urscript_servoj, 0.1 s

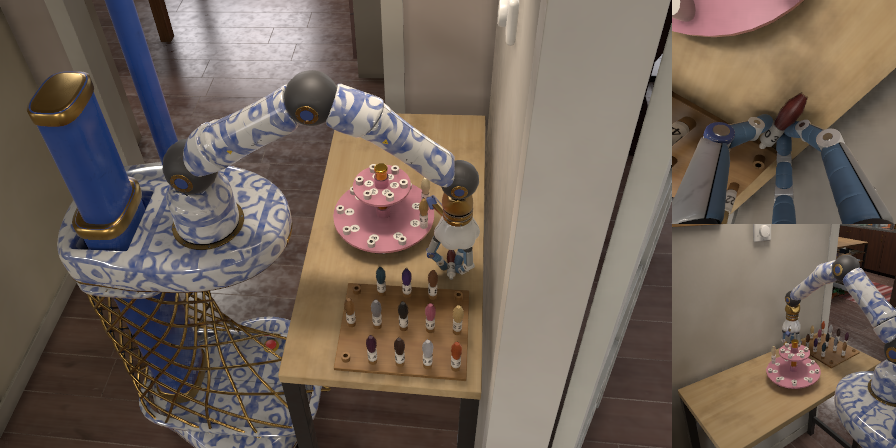R joints 5 49 5 84 -5 47 -6, 601 -10 853, 0 1 -100, 99 14 1, 12, tips 0 -23 147, 6 5 146, -9 6 145. Torso joints 540. Base. Camera 601 -1028 2070, -16 67 -73, 99 15 -9
servoj([0.0830, 0.8516, 0.0942, 1.4612, -0.0885, 0.8284, -0.1008])
rq_move(234)
set_thumb([0.000, -0.023, 0.147])
set_index([0.006, 0.005, 0.146])
set_middle([-0.009, 0.006, 0.145])
set_torso([0.540])
set_base([0.000, 0.000, 0.0000])

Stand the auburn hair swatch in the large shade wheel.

servoj([0.0897, 0.7865, 0.1039, 1.4546, -0.0866, 0.9000, -0.1210])
rq_move(255)
set_thumb([0.000, -0.014, 0.143])
set_index([0.002, -0.004, 0.142])
set_middle([-0.008, 0.003, 0.144])
set_base([0.000, 0.000, 0.0001])
